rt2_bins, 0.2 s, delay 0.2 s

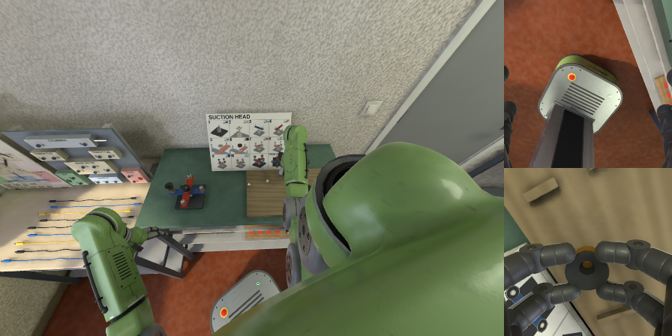R 415 -479 53, 0 0 -100, -55 84 0, 13, tips 18 -16 130, 18 13 130, -18 14 130, -18 -14 130. L 435 189 70, 0 0 -100, 48 -88 0, 126, tips 18 74 147, 18 -74 147, -18 -74 147, -18 74 147. Base. Head -35 52. Camera 95 -45 745, 51 -35 -79, -57 -82 0

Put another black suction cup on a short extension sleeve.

0 137 164 136 129 128 172 255 128 129 128 128 127 128 128 127 128 128 129 128 128 128 128 128 128 128 0 128 128 128 128 128 128 128 128 128 128 128 128 128 128 128 128 128
